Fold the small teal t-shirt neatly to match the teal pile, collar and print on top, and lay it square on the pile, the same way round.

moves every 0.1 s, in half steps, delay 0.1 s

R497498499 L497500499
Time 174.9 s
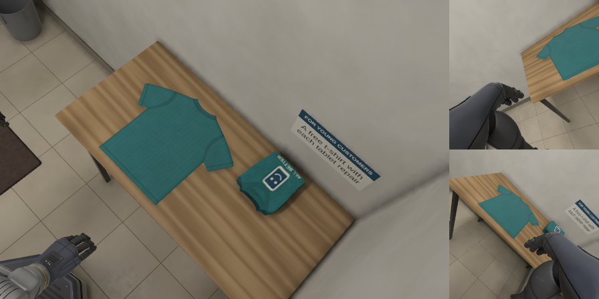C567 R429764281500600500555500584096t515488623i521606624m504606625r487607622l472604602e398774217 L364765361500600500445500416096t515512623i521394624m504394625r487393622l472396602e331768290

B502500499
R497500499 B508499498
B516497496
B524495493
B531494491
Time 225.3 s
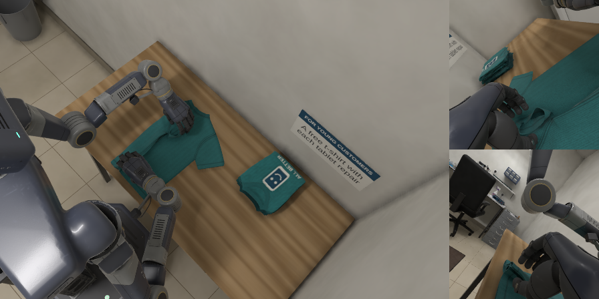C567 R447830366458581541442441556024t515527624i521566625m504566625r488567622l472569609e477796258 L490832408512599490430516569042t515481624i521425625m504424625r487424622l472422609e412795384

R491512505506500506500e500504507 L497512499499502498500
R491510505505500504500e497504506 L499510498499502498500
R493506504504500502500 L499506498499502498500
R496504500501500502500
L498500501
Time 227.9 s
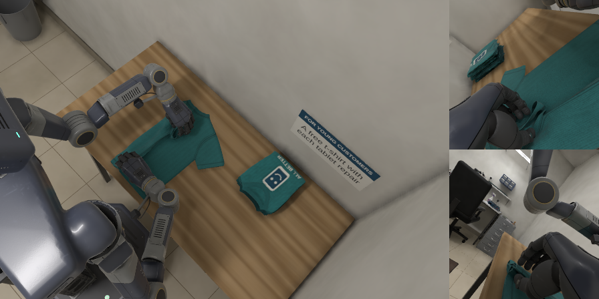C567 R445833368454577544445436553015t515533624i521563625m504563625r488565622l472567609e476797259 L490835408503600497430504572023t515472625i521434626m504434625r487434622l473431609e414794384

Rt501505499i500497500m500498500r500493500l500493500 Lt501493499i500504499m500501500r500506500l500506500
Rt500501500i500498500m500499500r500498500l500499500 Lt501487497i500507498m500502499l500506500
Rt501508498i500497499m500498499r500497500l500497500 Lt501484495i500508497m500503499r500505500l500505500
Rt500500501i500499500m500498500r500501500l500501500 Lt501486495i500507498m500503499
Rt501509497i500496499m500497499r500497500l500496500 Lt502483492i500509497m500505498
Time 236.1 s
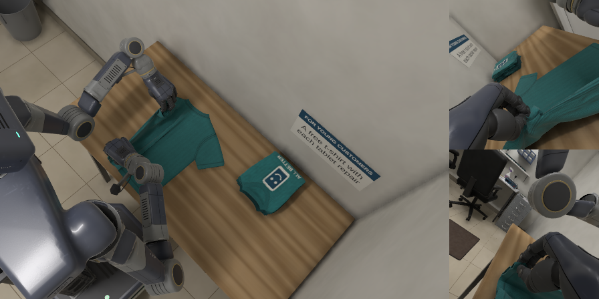C567 R437825376474593525432464564000t518549621i523558626m505553624r487549622l473551609e487797274 L476818421513598486427519565000t514443617i523449624m503443625r487449622l472447609e411794389

hold
hold
R499498498
hold
hold
hold
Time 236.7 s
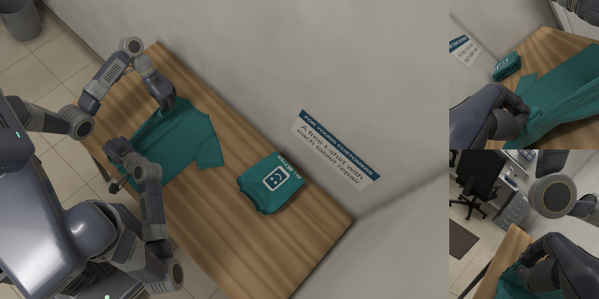C567 R437825376474593525433464565000t518549621i523558626m505553624r487549622l473551609e487797274 L476818421512598486427519565000t514443617i523449624m503443625r487449622l472447609e411794389

R499500498
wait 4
Le486502512
Le475504524
L498498501e469504527
Le469502527
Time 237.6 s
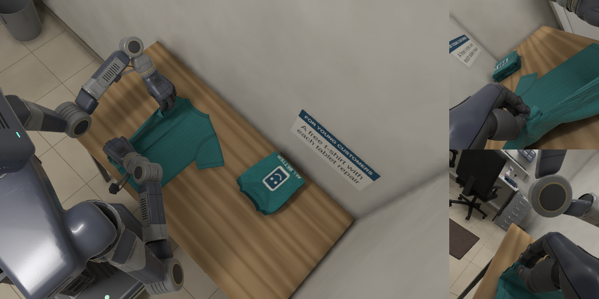C567 R437825376474593525433464565000t518549621i523558626m505553624r487549622l473551609e487797274 L476817421512598486427518565000t514443617i523449624m503443625r487449622l472447609e406795393

Le469500527
Le469498527
L499498498e470496529
L499498498e470492529
Le471490530
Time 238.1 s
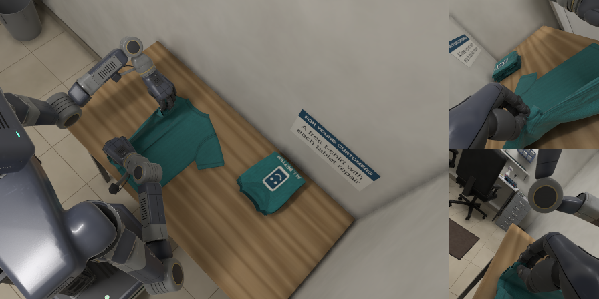C567 R437825376474593525433464565000t518549621i523558626m505553624r487549622l473551609e487797274 L476817421512598486427518565000t514443617i523449624m503443625r487449622l472447609e398794401

Le471490530
Le471488530
Le472484532
Le472482532
Le473480534
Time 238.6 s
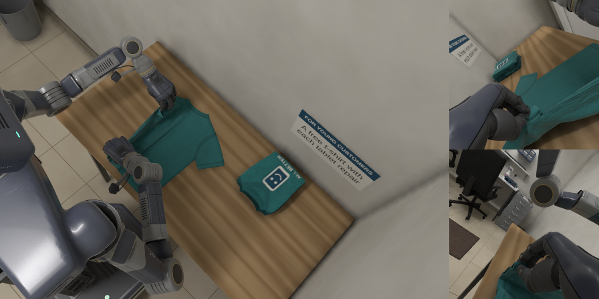C567 R437825376474593525433464565000t518549621i523558626m505553624r487549622l473551609e487797274 L476818421512598486427518565000t514443617i523449624m503443625r487449622l472447609e390791410

Le475476533
R496498500 L497498502e481482523
R493500504 L491500505499498498500e489492509
R490500506499500498500 L490500506
R488500507 L490500506
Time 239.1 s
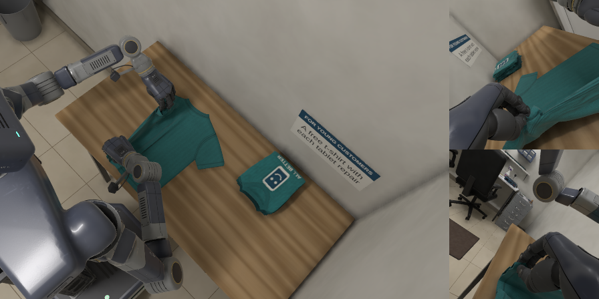C567 R435825377475594524433465565000t518549621i523558626m505553624r487549622l473551609e487797276 L475818422513598486426519565000t514443617i523449624m503443625r487449622l472447609e385787414

R488500507499500498500 L489502509499500498500
R487500510499500498500 L487502510
R487500510499500498500 L485502511
R487500510498500497500 L485504511499498498500
R485500511 L485504511
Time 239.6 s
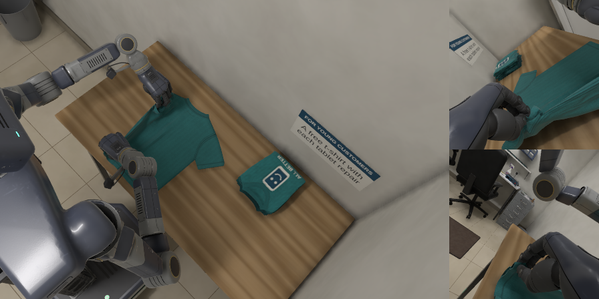C567 R432826380476594523432467566000t518549621i523558626m505553624r487549622l473551609e485799280 L472819425514598485426521564000t514443617i523449624m503443625r487449622l472447609e383788414

R483500510497500499500 L485506511499500498500
R484502512496500498500 L484506512497500499500
R484502512 L484506512
R484502512499500498500 L484508512499498498500
R484504512498500497500 L482508513
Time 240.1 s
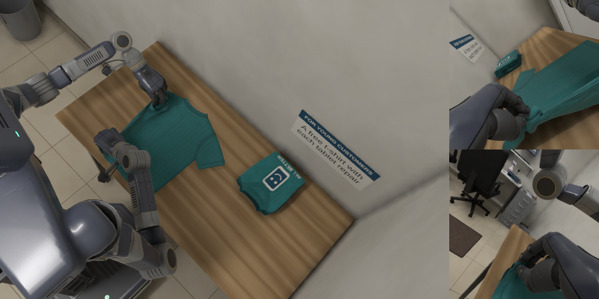C567 R428826383478595520431470566000t518549621i523558626m505553624r487549622l473551609e482801286 L467821428516597483426523563000t514443617i523449624m503443625r487449622l472447609e381789413

R483504510 L482508513499498498500
R481504511499500498500 L482508513
R481504511498500497500 L481508511499500498500
R481504511498500497500 L481510511496500498500
R481504511498500497500 L481510511
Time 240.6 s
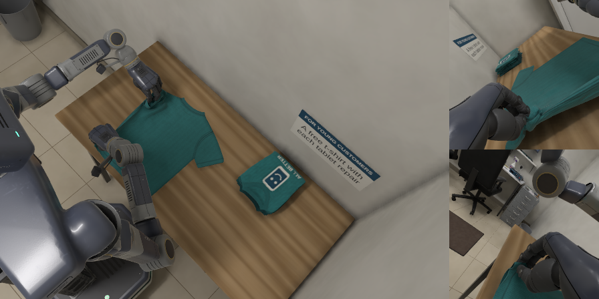C567 R423828387481596518430473567000t518549620i523558626m505553624r487549622l473551609e481802292 L462824432518597482426525562000t514443617i523449624m503443625r487449622l472447609e378790413

R480506509 L480510509499498498500
R482506508498500497500 L478510510499498498500
R480504509 L478510510499498498500
R480504509498500497500 L480508509499498498500
R479504508 L479510508499500498500
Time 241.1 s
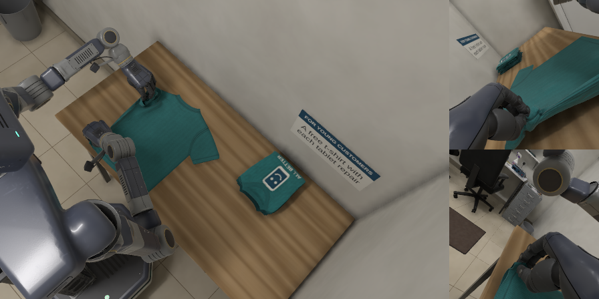C567 R418830390483597516430477567000t518549620i523558626m505553624r487549622l473551609e481802299 L457827436520596481425527560000t514443617i523449624m503443625r487449622l472447609e375791411

R478504506499500498500 L479510508499500498500
R478504506498500497500 L479508508497498499500
R480504505 L478506506
R479504503499500498500 L478506506499500498500
R479502503499500498500 L479506503499500498500
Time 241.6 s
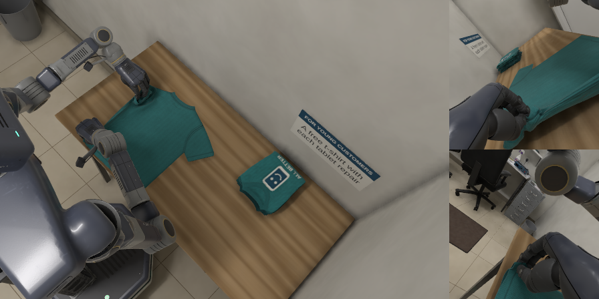C567 R412831392486598514429480567000t518549620i523558626m505553624r487549622l473551609e480801305 L451829438521595479425530560000t514443617i523449624m503443625r487449622l472447609e373792410

R477502504496500498500 L479506503499498498500e487500501
R479500503 L480504505499498498500
R480502502499500498500 L480504505
R480502502499502498500 L480502502499500498500
R479500500499500498500 L479502500497500499500
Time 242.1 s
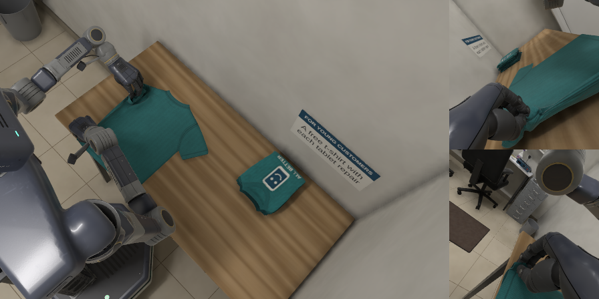C567 R406832394488599511429483568000t518549620i523558626m505553624r487549622l473551609e479800311 L445831440523595478425532558000t514443617i523449624m503443625r487449622l472447609e370792409

R481500499499500498500 L479500500497498499500
R481500499499500498500 L482500501499498498500
R483500498499500498500 L484500500
R484498500499500498500 L484500500
R486498499 L486500499499500498500
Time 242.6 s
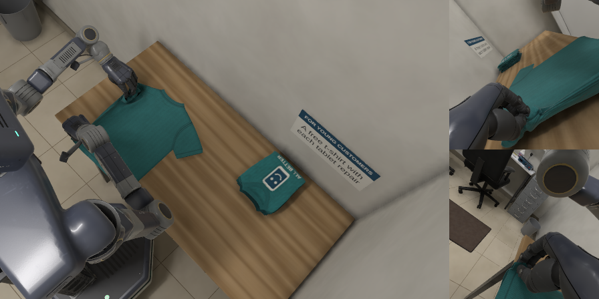C567 R401832394489599510428486568000t518549620i523558626m505553624r487549622l473551609e478799316 L440832440524594477425533557000t514443617i523449624m503443625r487449622l472447609e368793408

R487498498499500498500 L487498498
R490498499 L492498498
L496498498
R500500496
hold
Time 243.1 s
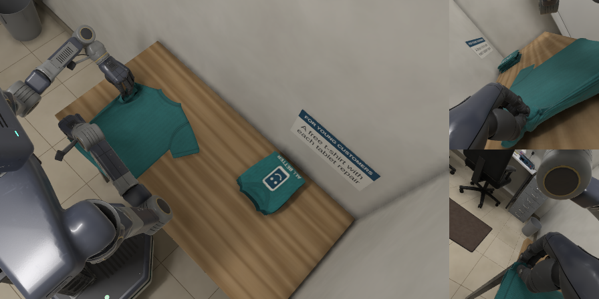C567 R399832394490599509428487568000t518549620i523558626m505553624r487549622l473551609e477798317 L438832440525594476425534557000t514443617i523449624m503443625r487449622l472447609e367793407

hold
hold
hold
L502498496
hold
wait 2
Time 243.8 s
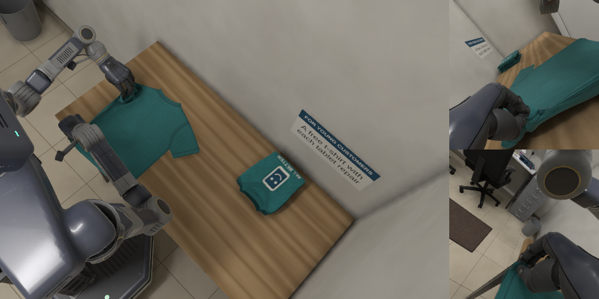C567 R400832394490599509428486568000t518549620i523558626m505553624r487549622l473551609e477798317 L439832440525594476425534557000t514443617i523449624m503443625r487449622l472447609e367793407

R501498497
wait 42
L499500498505498504500
L497502499509496511500
L498504501510494513500
L498504501511494512500
L497504499511496512500
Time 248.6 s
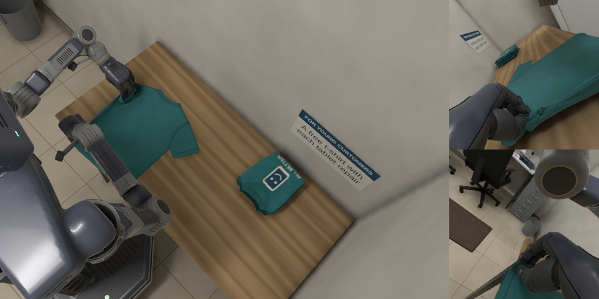C567 R400832394490599509428486568000t518549620i523558626m505553624r487549622l473551609e477798317 L438833441518597483421525556000t514443617i523449624m503443625r487449622l472447609e366794406

L497504499510496513500
L497506499510496513500
L497506499510496510500m502511495
L497502499506498506500t504491495i497512494m502508497r500499500l500498500
Lt502508503i498502498m502503499r500495500l500495500
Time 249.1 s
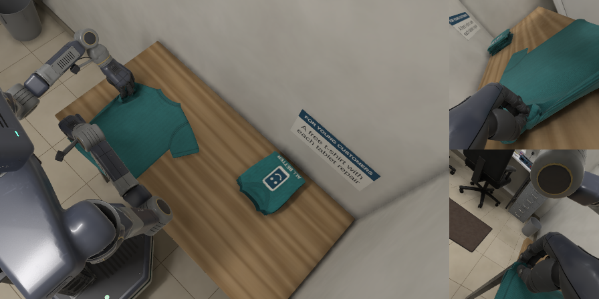C567 R400832394490599509428486568000t518549620i523558626m505553624r487549622l473551609e477798317 L437835442508599492417511555000t514443617i523449624m503443625r487449622l472447609e365795405

Lt501520507i499494501m501499500r500492500l500494500
Lt501523507i499492501l500494500
Lt502528509i499491502
Lt502535509i498487502m501498500r500496500l500495500
Lt504541510i498484503m501496500r500496500l501495500
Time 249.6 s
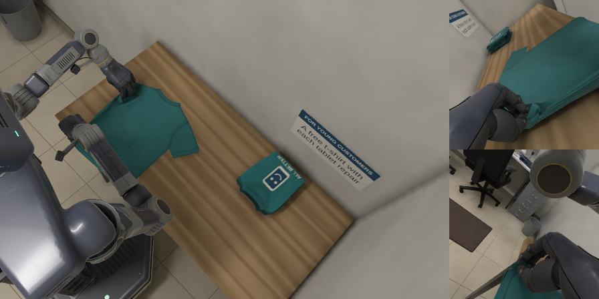C567 R400832394490599509428486568000t518549620i523558626m505553624r487549622l473551609e477798317 L437835442508599492417511555000t513444616i522448623m503440626r487441622l472440609e365795405

L500498500t505544508i498482502m502497499
Lt501508501i499496500m500498500r500498500l500498500
Lt499494499i501499500m500496500r500496500l500496500
L498498497t498489499i501501500r500495500l500496500
Lt499495499i501498500m500494500r500494500l500494500
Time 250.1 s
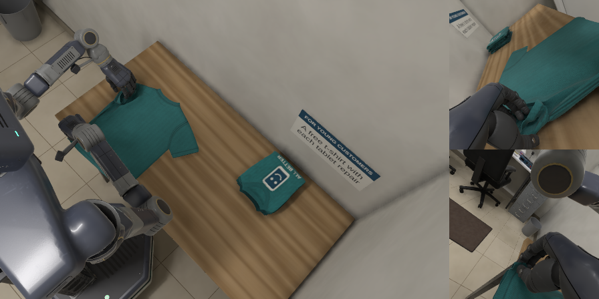C567 R399832394490599509428486568000t518549620i523558626m505553624r487549622l473551609e477798317 L436834442508599492417511555028t516477625i521433626m504434625r487434622l473433609e365794405

L499498498t499501499i500496500m500495500r500494500l500494500
Lm500496500
L499498498t500502500
L499498498t500503500i500497500m500497500r500497500l500497500
Lt500503500m500497500r500497500l500497500
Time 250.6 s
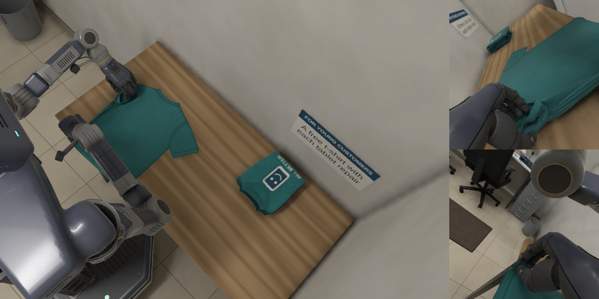C567 R399832394490599509428486568000t518549620i523558626m505553624r487549622l473551609e477798317 L436834442508599492417511555034t515478624i521429626m504429625r487429622l472427609e365794405

L499498498m500497500l500497500
hold
L499496498t500502500i500498500m500498500r500498500l500498500
L500490500504498502500
L500484500505496504500
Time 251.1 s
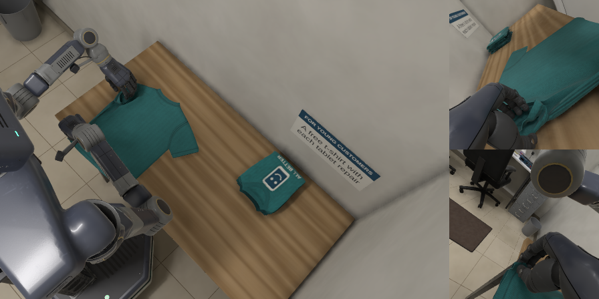C567 R399832394490599509428486568000t518549620i523558626m505553624r487549622l473551609e477798317 L436833443507600493417509555041t515481624i521425626m504425625r487425622l472423609e365794405

L502480499503494505500
L502480499502496503500
L500482500504496502500
L500480500505496504500e492494507
L502480499505496504500
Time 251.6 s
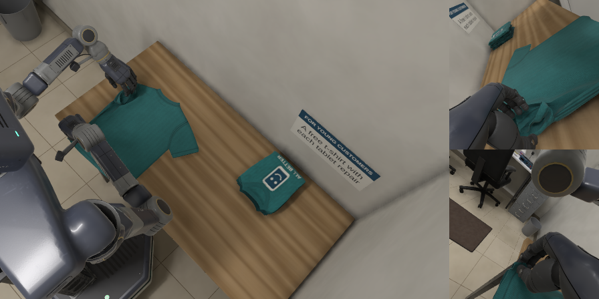C567 R400832394490599509428486568000t518549620i523558626m505553624r487549622l473551609e477798317 L436829443503600497414504551042t515482624i521425626m504425625r487424622l472422609e364794406

L502480499505496504500
L500480500503494505500
L500482500502496503500
L501488497501498502500
hold
